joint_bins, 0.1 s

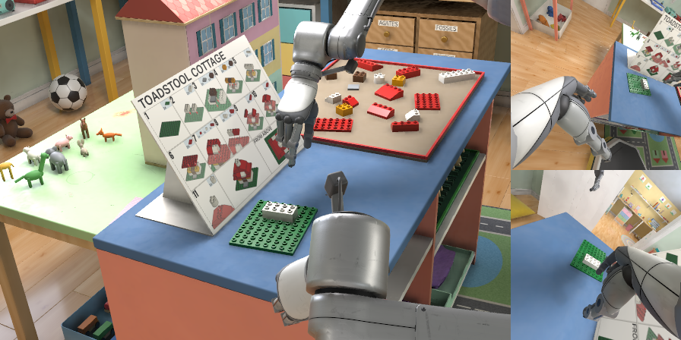R joints 82 83 -94 124 90 -29 -1, 581 -247 90, 3 1 -100, 53 85 3, 49, tips 11 6 134, 16 96 136, 7 47 80, -11 44 71. L joints 51 69 -41 75 -62 81 -157, 603 298 177, -53 -63 -57, -83 25 50, 104, tips 9 10 133, 25 -112 135, 6 -113 135, -11 -113 131. Torso joints 592. Base. Camera 719 974 716, -3 -88 -48, -100 7 -7

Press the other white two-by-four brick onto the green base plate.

124 142 130 132 142 128 109 125 128 128 128 128 128 128 128 128 128 128 128 128 128 128 128 128 128 128 128 255 128 128 128 128 128 128 128 128 128 128 128 128 128 128 128 128
